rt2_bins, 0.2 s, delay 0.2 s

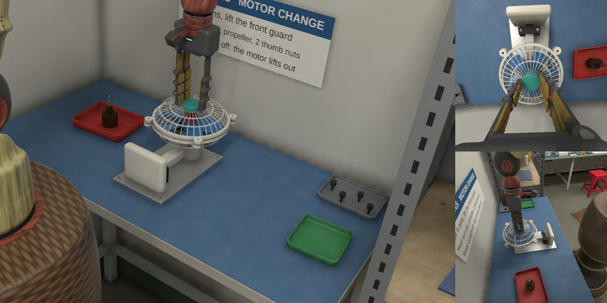R 583 120 963, 0 0 -100, -20 98 0, 41. Base. Camera -216 -705 1565, 63 56 -54, 70 -71 9

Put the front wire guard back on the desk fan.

0 128 128 128 128 128 126 147 128 128 128
